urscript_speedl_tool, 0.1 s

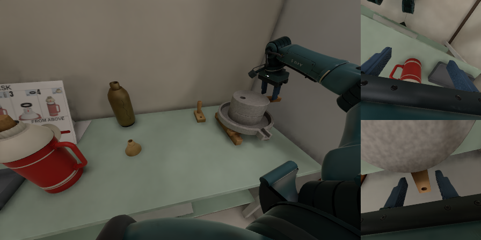R 432 262 539, 32 95 7, -21 0 98, 56. L -343 133 11, -1 100 0, -91 -1 -41, 110. Base. Head -24 38. Camera 1259, 0 62 79, 100 0 0

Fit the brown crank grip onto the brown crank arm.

speedl(in_tool([0.079, 0.083, -0.171, -0.21, -0.09, -0.53]), a=5) # right
rq_move(125) # right
speedl(in_tool([0.000, 0.000, 0.000, 0.00, 0.00, 0.00]), a=5) # left
rq_move(0) # left
set_base([0.000, 0.000, 0.00])
set_head([0.00, 0.00])
